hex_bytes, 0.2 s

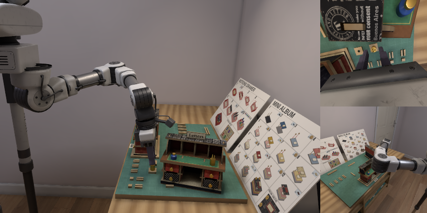R -12 434 793, 18 98 -1, -1 0 -100, 31. Base. Camera 506, 1 29 96, 100 -3 0

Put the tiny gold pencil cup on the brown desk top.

7D77FD8CE80A807810B88800800800
